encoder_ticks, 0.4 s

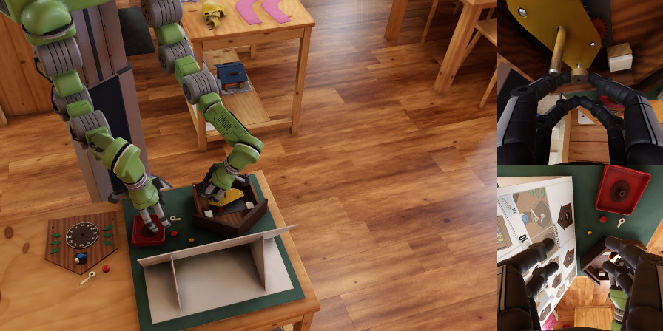R joints 15 7 77 38 127 157 -45, 570 -262 224, 13 22 -97, -86 51 0, 65, tips 19 -41 147, 18 40 146, -18 40 146, -18 -40 146. L joints -15 30 42 20 153 140 -84, 521 -35 85, -41 -33 -85, 63 -77 0, 18, tips 18 16 146, 18 -19 146, -18 -6 145, -18 6 145. Torso joints 687. Base. Camera 1287 -716 1277, -45 53 -72, 74 68 3
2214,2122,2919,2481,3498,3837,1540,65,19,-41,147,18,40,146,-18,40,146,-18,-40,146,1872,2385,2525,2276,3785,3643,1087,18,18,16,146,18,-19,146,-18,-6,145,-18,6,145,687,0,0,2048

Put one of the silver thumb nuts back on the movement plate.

2214,2123,2919,2482,3499,3837,1541,65,19,-41,147,18,40,147,-18,40,146,-18,-41,146,1873,2388,2514,2279,3791,3633,1091,3,18,8,143,18,-7,142,-18,3,141,-18,-3,141,687,0,0,2048
